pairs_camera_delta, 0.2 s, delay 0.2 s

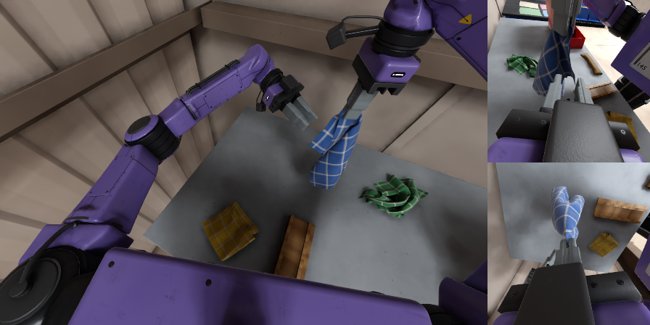R 230 -109 371, 0 56 83, -7 82 -56, 3. L 163 -107 448, 61 78 -15, -76 53 -37, 26. Base. Head 9 56. Camera 601, 0 -56 -83

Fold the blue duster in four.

R: position x=+0 y=+0 z=+0 grip=-1 | L: position x=-2 y=+10 z=-3 rotation rx=-5.6 ry=-9.1 rz=-2.1 | head pan=+0.0 tilt=-0.1
